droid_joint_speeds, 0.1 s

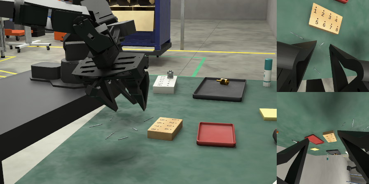R joints 42 37 63 16 52 -50, 493 -21 936, 21 48 -85, -98 12 -17, 66. L joints 46 17 103 -21 38 -113, 425 151 894, 43 -13 -90, 7 -98 18, 30. Camera 820 -691 1162, -40 88 -26, 91 41 -1

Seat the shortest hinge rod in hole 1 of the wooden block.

[0.00, 0.00, 0.00, 0.00, 0.00, 0.00, 0.00, 0.04, 0.07, 0.08, -0.14, -0.31, -0.91, 0.55]
